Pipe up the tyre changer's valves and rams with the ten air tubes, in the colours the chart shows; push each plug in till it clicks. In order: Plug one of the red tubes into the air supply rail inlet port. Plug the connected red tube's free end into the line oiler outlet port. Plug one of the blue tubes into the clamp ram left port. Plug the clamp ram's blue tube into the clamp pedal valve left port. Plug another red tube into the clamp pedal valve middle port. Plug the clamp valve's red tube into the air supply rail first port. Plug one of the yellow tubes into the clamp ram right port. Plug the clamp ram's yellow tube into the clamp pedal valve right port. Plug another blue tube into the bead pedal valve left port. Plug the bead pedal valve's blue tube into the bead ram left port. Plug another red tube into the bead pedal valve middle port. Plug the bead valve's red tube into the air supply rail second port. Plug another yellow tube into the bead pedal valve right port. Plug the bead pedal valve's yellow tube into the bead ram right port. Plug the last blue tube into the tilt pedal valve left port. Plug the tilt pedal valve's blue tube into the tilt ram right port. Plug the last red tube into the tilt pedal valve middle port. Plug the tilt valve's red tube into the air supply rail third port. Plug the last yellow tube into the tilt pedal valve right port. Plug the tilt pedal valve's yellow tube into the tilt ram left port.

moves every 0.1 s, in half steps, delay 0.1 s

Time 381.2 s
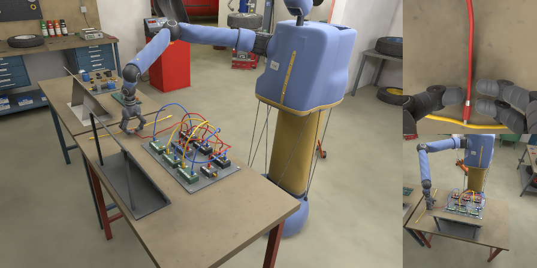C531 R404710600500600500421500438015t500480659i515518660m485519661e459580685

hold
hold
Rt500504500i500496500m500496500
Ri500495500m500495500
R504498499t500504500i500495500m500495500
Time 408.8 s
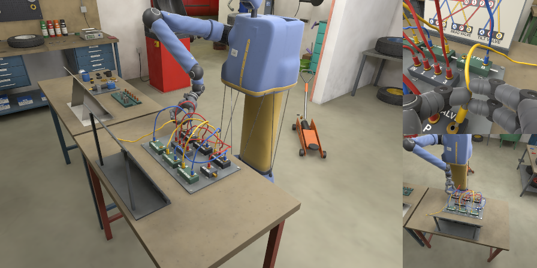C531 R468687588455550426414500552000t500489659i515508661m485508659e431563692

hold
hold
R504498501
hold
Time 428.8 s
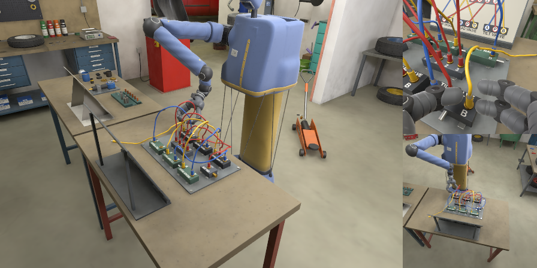C531 R479688594456550426414500551017t500479658i515519660m485519660e431575686

R515466500
R508486500
hold
hold
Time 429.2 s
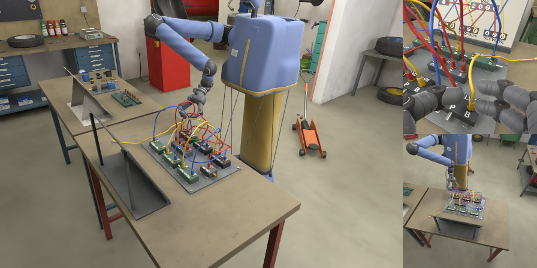C531 R481681595455550426414500552015t500480658i515518660m485518660e433571684

R508466506510504489500
R514430513521506478500
R515398517525512469500
R514384515525516461500e486404586
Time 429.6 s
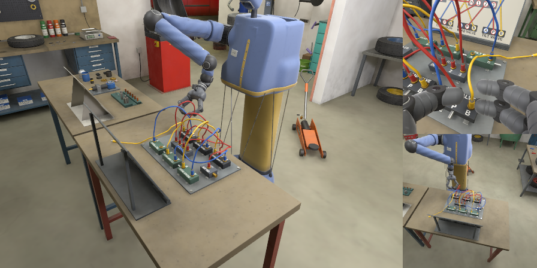C531 R482675596458559431416503554015t500480658i515518660m485518660e433563689

R511370510522524455500
R503364505517534452500
R483382498510550450500
R459410494503562448500e493460562
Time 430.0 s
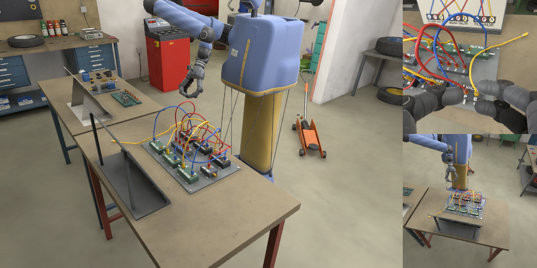C531 R484653599467577446427516567015t500480658i515518660m485518660e432543704

R444440491501570448500e510436557
R434458492500574452500e514442546
R432470490500576457500e503478528
R428480491502578460500e502486518
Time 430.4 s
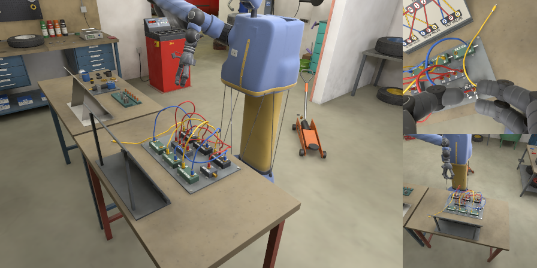C531 R472635598478590463483533593015t500480658i515518660m485518660e433531715

R421488491503580464500e499498504
R423492490504580468500e497506497
R428496491505576472500e506496490
R436494491504570476500e507498486
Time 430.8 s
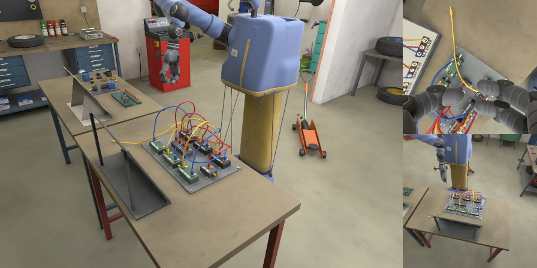C531 R455633596486596477547527584015t500480658i515518660m485518660e433530717

R451494494504556484500e510492483
R464498497505542488500e514488482
R479496497503526495500e509494487
Re502504493
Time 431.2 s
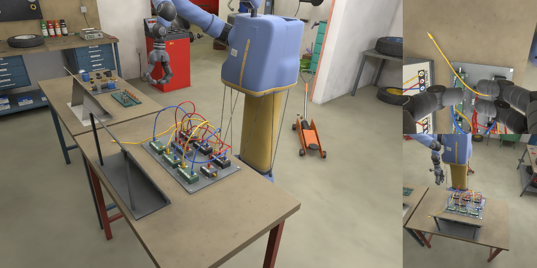C531 R443633595492599486581515557015t500480658i515518660m485518660e436527714

hold
hold
R504498499500500500500
B505505500
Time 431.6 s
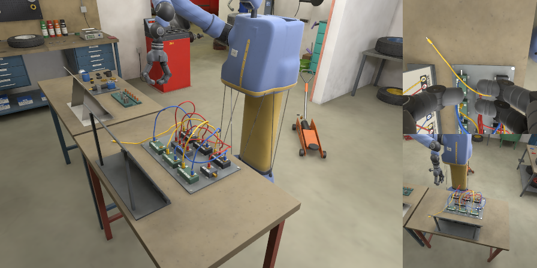C531 R442633595492599486583514553015t500480658i515518660m485518660e437527714

B514516500
B524527499
B529533499
B529533499
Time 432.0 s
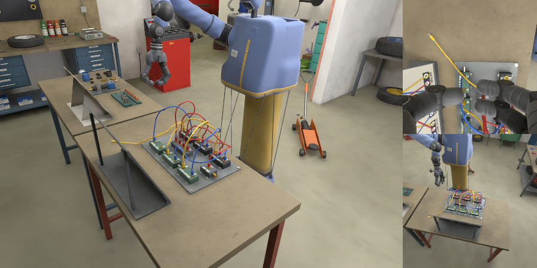C531 R441632588492599486584514553015t500480658i515518660m485518660e436527705

B524527500
B514516500
hold
hold
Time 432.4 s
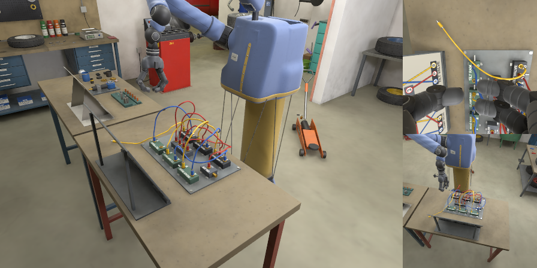C531 R439634571492599487584514553015t500480658i515518660m485518660e434527692

hold
hold
hold
hold
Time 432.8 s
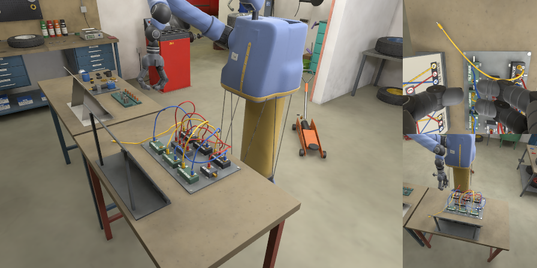C531 R440632573492599486584514553015t500480658i515518660m485518660e435527691

hold
hold
hold
R500498500500502500500
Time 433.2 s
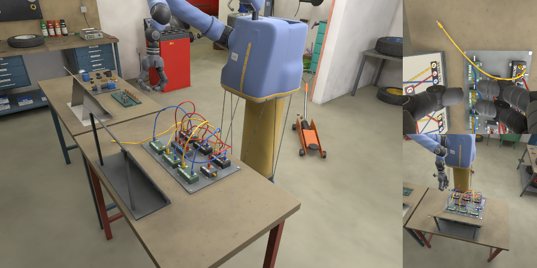C531 R440633572492599487584514553015t500480658i515518660m485518660e435527691

R487502497500514498500
R473506499500530494500
R457510500500546492500e496512493
R445512501500558492500e501504489
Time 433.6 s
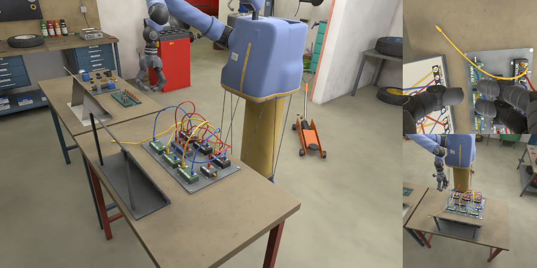C531 R437633572492599487588513547015t500480658i515518660m485518660e433529691

R432510500500572490500e495518487
R424514500501580489500e495522481
R418518500501582489500e498522476
R419518499502582491500e493532473
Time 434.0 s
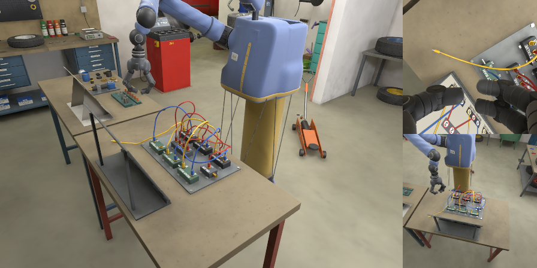C531 R421637573495600491600504494015t500480658i515518660m485518660e433531689

R422526501502584493500e496532468
R424532500502584493500e499532463
R423542499503584495500e492552459
R428560499503582495500e489564455
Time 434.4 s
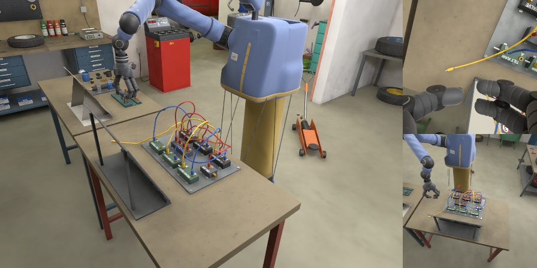C531 R403643573498600496577499436015t500480658i515518660m485518660e433536683

R434578500503576497500e491564457
R447590501503566497500e488574460
R467596500502550500500e482582469
R484598500500534502500e481580480
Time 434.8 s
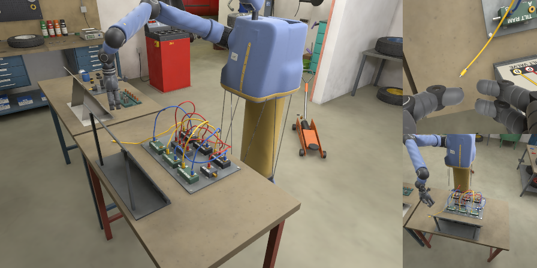C531 R390657573500600499536499407015t500480658i515518660m485518660e430549675

R494582501500520502500e484564487
R500560500500510502500
R504530499499504502500
hold
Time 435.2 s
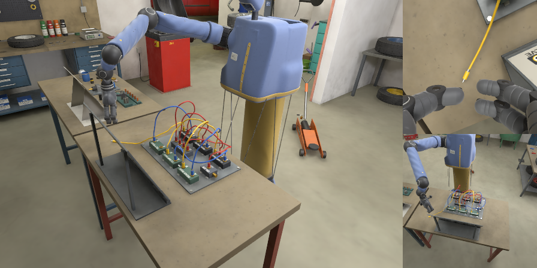C531 R386676573500600501513501401015t500480658i515518660m485518660e427562672

hold
R504496499500500500500
hold
hold
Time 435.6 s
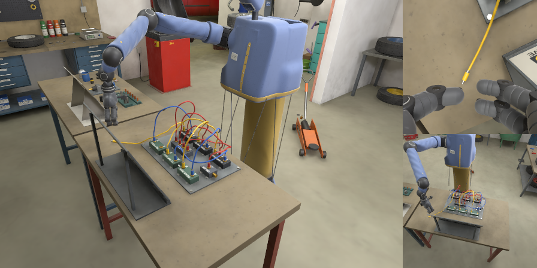C531 R386679573500600500512500401015t500480658i515518660m485518660e426563673

hold
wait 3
R502496500
hold
hold
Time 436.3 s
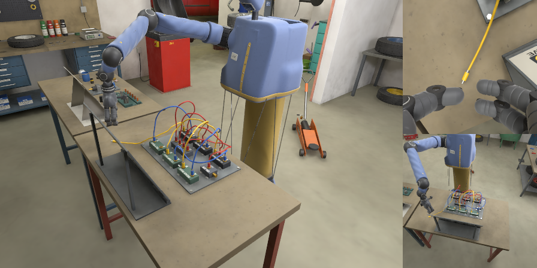C531 R386679573500600500512500401015t500480658i515518660m485518660e426563673

hold
R508522500500514500500
R515552500500528500500
R517580502500538500500
R517590502500542500500e488568495
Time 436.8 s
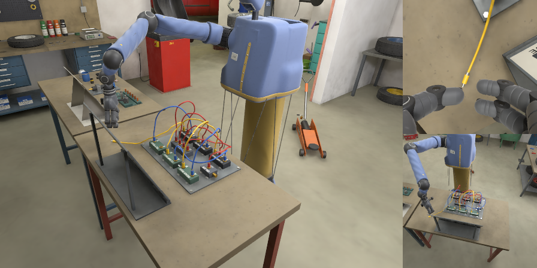C531 R387684573500600500502500400015t500480658i515518660m485518660e425567673

R517586502500538500500
R515570500498528500500
R508552500498516500500
R504542501500508500500
